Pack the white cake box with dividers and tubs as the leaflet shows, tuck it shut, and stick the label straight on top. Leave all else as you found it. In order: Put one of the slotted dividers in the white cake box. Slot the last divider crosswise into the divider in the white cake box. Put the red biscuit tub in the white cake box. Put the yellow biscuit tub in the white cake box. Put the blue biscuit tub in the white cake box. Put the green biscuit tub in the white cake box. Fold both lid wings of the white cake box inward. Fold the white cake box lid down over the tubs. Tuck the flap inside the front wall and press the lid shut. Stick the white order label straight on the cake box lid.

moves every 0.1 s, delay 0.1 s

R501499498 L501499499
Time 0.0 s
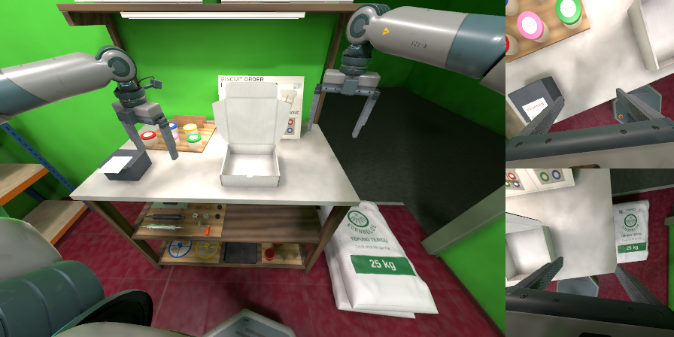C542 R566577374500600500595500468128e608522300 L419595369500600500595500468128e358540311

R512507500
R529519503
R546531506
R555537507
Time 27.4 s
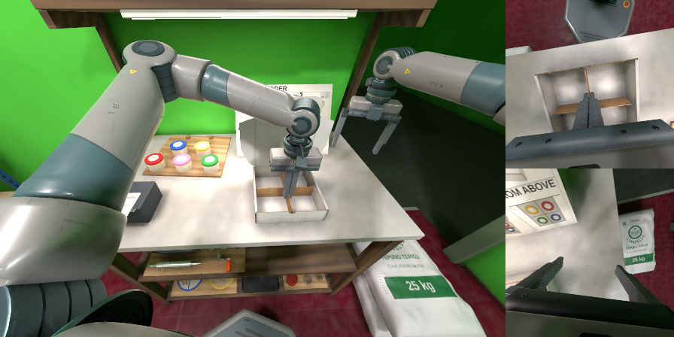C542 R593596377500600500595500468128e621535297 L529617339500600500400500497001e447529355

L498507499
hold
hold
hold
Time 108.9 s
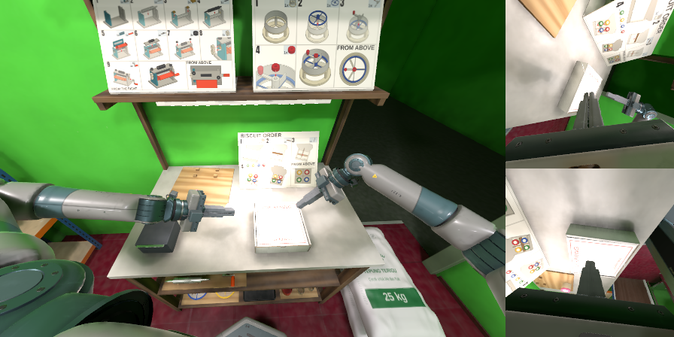C542 R547650353442582499500500400000e632599282 L486644343581549532529419551000e354580306

L556505496505493491500e533579511
L561505496506492490500e540592503
L565506495506491490500e550604493
L568507495507490489500e560611478
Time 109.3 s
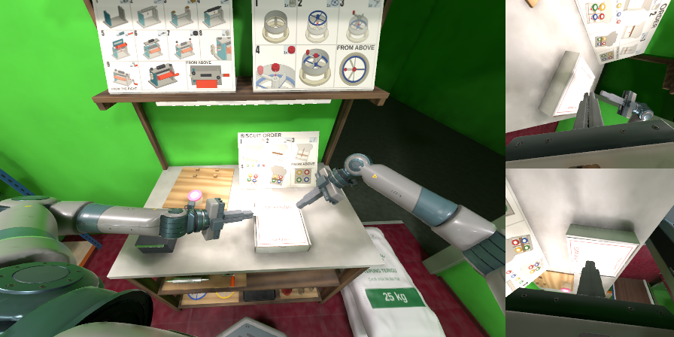C542 R547650353442582499500500400000e632599282 L505646341583538541516414548000e365607308

L570508494507490489500e570615462
L568508495506490489500e575605452
L550506495505493492500e559575460
L528503497e536540476
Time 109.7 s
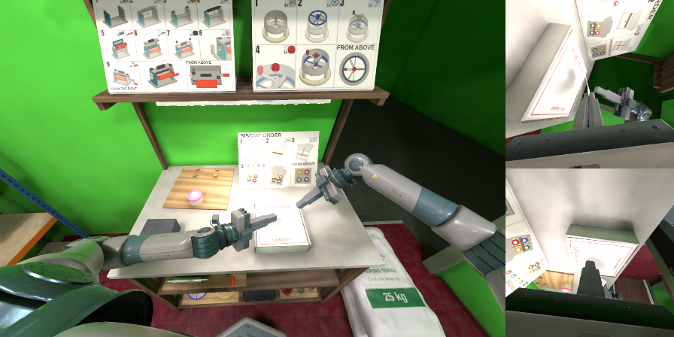C542 R547650353442582499500500400000e632599282 L526649340582525551500410543000e387641295

L510501498502498499500e514514491
Le505504499
hold
hold
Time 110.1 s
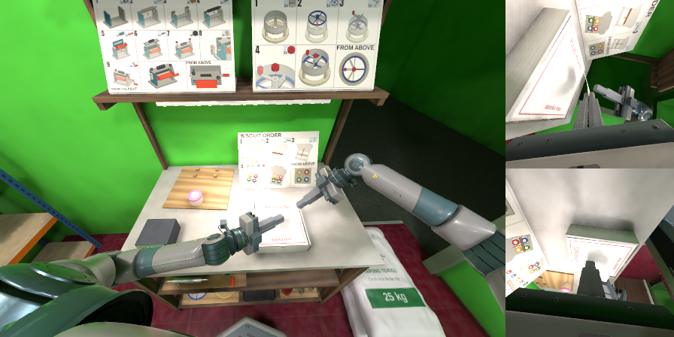C542 R547650353442582499500500400000e632599282 L529649340581523553499409542000e391644293

R478506499 L501508499e501505492
R456514499501499500500 L500517499500501500500e502509483
R439522498 L500523498e503512477
R441525499501499499500 L499521497e503511477
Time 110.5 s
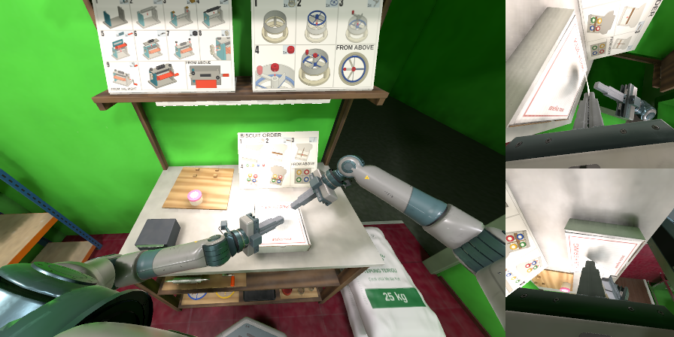C542 R536653353442582499501500400000e626602286 L529653340582524552499409542000e391647289

R459525499 L499517495e504510479
R479525499 L500514494e504509481
R494520499500500500500 L501513493e504509482
R499515499 L501512493e505508483
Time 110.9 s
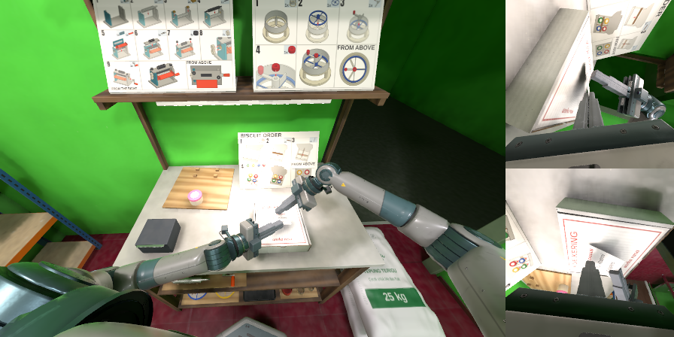C542 R526662353443582499502500400000e620607289 L529659338582523552499409542000e392650282

R500510499 L501508495e503505488
R500509499 L500504497e503503494
hold
R500503499
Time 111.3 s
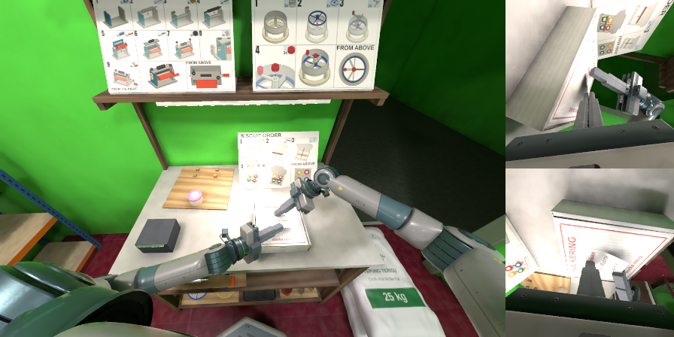C542 R526665354443582499502500400000e619608289 L529661338582523552499409542000e393651278

hold
hold
L500499499500500500510
L500499499500500500508
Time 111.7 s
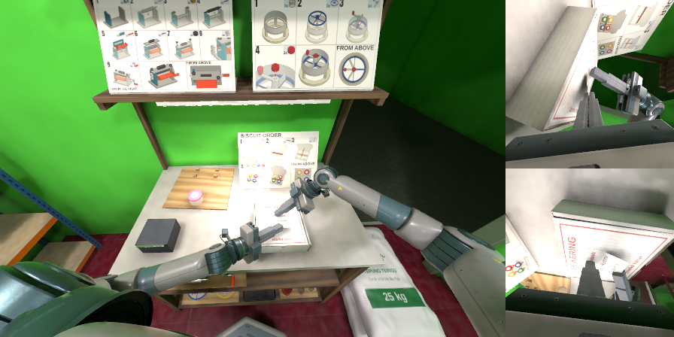C542 R526665354443582499502500400000e619608289 L529661338582524552499409542000e393651278

hold
hold
L497498498
L491497494e494499489
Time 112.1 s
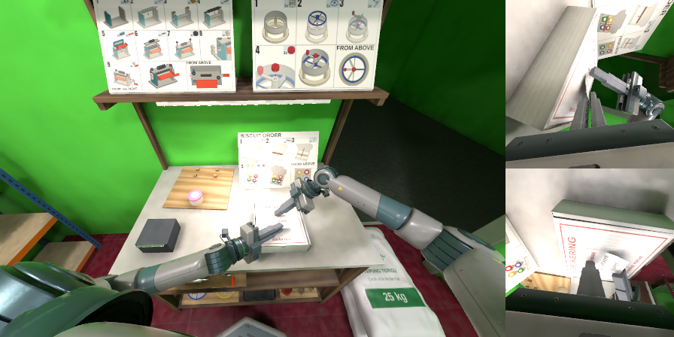C542 R526665354443582499502500400000e619608289 L529661337582524552499409542007e392651278

L485495490e489498483
L482494488e486496481
L481493487
L481493487
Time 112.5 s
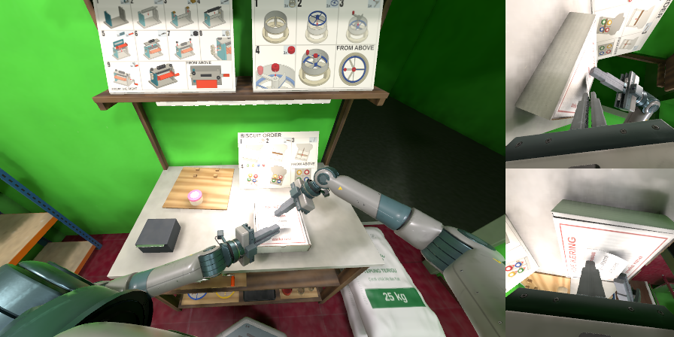C542 R526665354443582499502500400000e619608289 L524660334582524552499409542007e388650273

R500499498 L476491489
R500492497 L467489494
R500488491 L456486499e460472487
R501488481 L447484503
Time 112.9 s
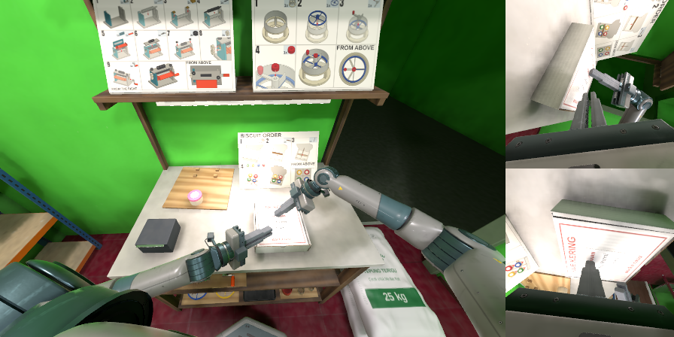C542 R526663353443582499502500400000e620607288 L514657332582524552499409542007e378644268

R501495475 L442482504
R501503478 L441481505e452453484
R501509486 L451484504
R500511494 L470489503
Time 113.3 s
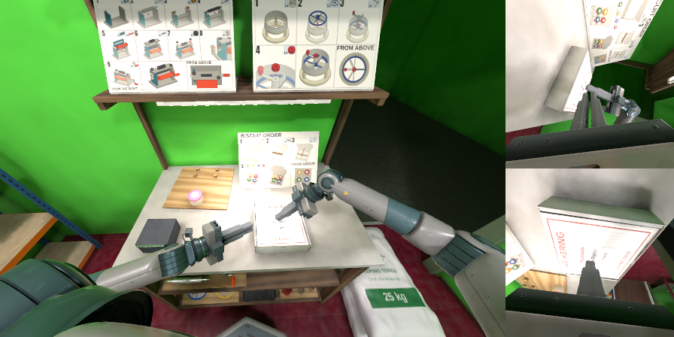C542 R526663347443582499502500400000e623608285 L495651334582524552500409542007e363629264

R500509498
hold
R501499498
R501492498
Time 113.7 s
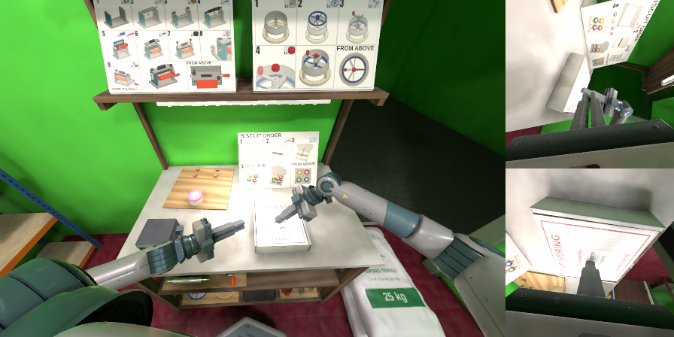C542 R526665346443582499502500400000e623609285 L492650335582524552499409542007e360626263

R501488491
R501487480
R501494474
R501503477
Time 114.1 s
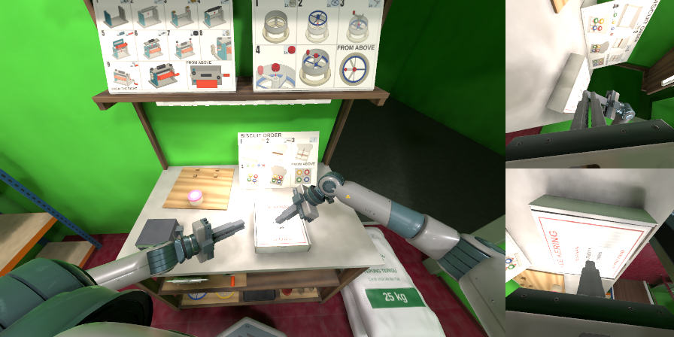C542 R527662341443582499502500400000e626608283 L492650334582524552499409542007e360626262

R501509486
R501512494e501503497
R500510497
hold
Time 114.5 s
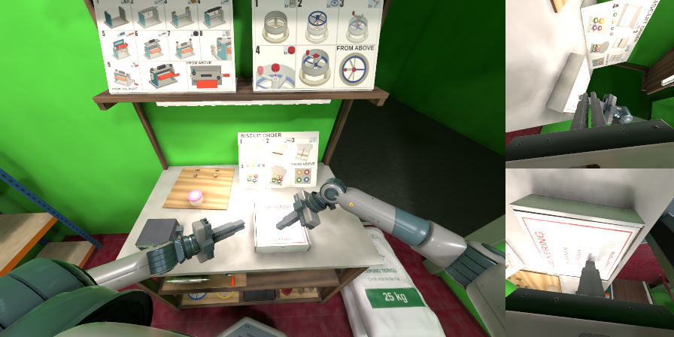C542 R527665339443582499502500400000e627609281 L492650335582524552499409542007e360627263

hold
hold
hold
R501489499 L500499499500500500540
R505476499500500500540 L500499499500500500540
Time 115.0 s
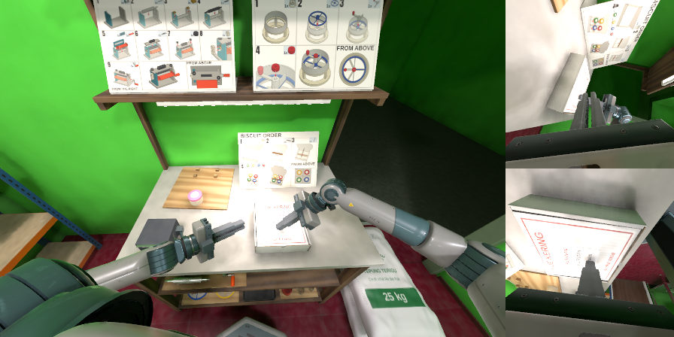C542 R527665339443582499502500400000e627609281 L492650335582524552499409542009e360627263

R521466503500500500540 L500499499500500500536
R540466507500500500540
R556470510500500500533
R563473512
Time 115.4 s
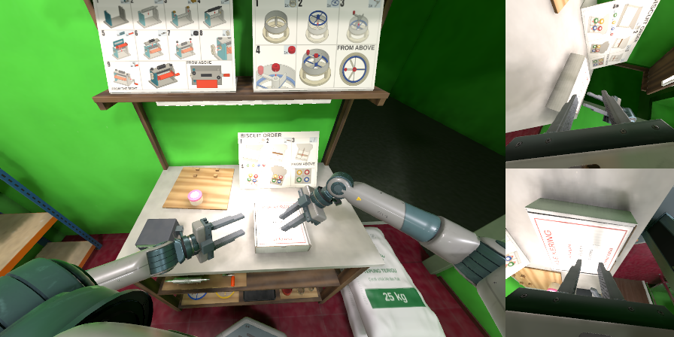C542 R534656340443582499501500400054e633603279 L492650334582523552499409542060e360626262

R565474512
R565474512
R564474512
R561475511
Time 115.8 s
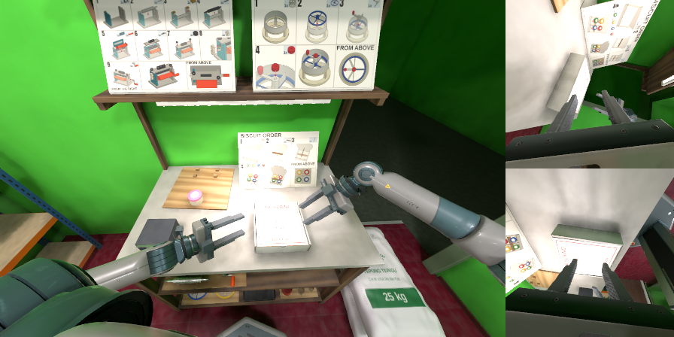C542 R555647344443582499502500400061e641596273 L492650335582524552499409542060e360626263

R543482507
R524490503
hold
hold
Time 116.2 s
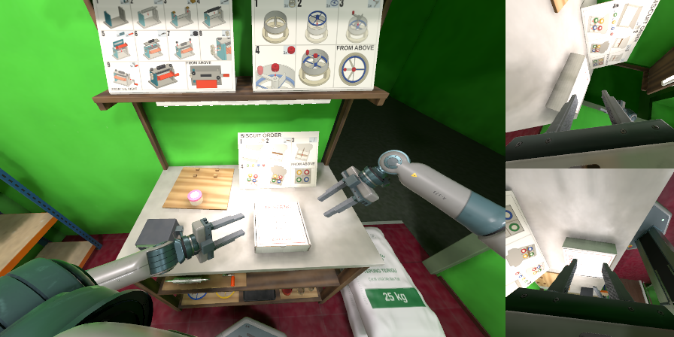C542 R569642347442582499502500400061e644592270 L492650335582524552499409542060e360626263

hold
R500499499
hold
hold
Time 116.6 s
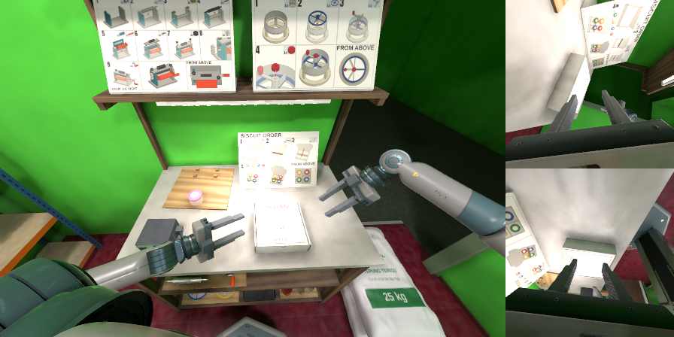C542 R569642347443582499502500400061e644592270 L492650334582524552499409542060e360626263

hold
hold
hold
hold
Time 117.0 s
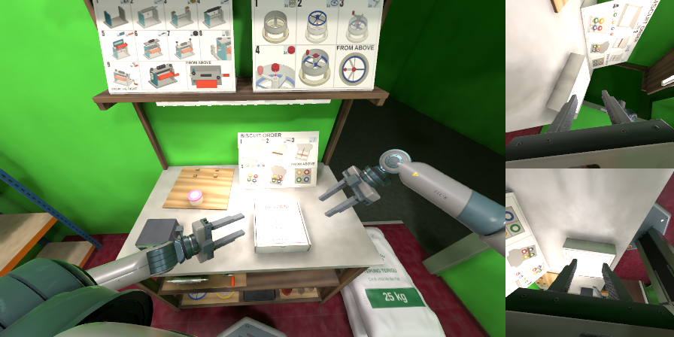C542 R569642347443582499502500400061e644592270 L492650334582524552499409542060e360626263

hold
hold
hold
hold
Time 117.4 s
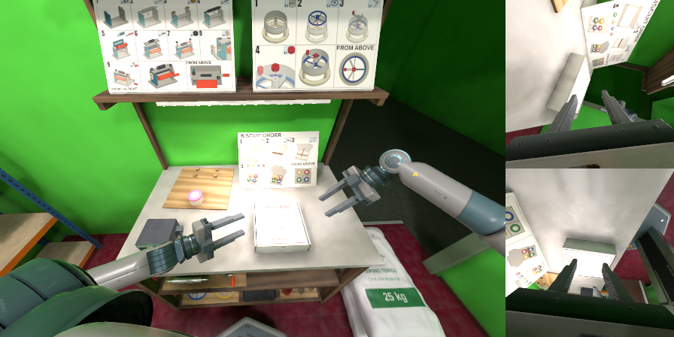C542 R569642347443582499502500400061e644592270 L492650334582524552499409542060e360626263

done
